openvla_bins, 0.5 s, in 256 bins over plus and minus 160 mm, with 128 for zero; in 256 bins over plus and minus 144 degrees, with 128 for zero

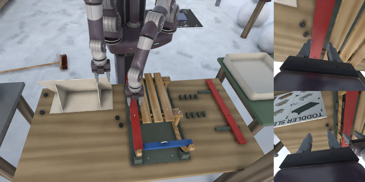R -190 -66 988, -3 68 74, 99 -6 10, 52. L -14 67 1030, -3 67 75, 99 -7 10, 53. Base. Camera 994, 3 -67 -74

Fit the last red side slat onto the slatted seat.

128 128 128 128 128 128 140 210 102 128 127 128 128 175 128 128 128
